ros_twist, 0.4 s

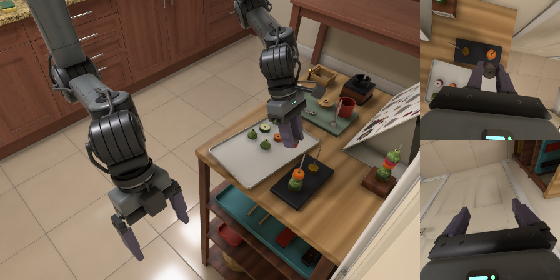R 456 -309 233, 34 0 -94, 0 100 0, 94. L 456 117 185, 42 1 -91, 1 -100 0, 31. Base. Camera 725 -443 760, -51 49 -71, 69 72 0

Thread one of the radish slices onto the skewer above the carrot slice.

right_twist: {linear: {x: 0.000, y: 0.000, z: 0.000}, angular: {x: 0.00, y: 0.00, z: 0.00}}
right_gripper: {position: 0.094}
left_twist: {linear: {x: 0.098, y: -0.013, z: 0.007}, angular: {x: 0.00, y: 0.00, z: 0.00}}
left_gripper: {position: 0.025}
cmd_vel: {linear: {x: 0.000, y: 0.000}, angular: {z: 0.000}}
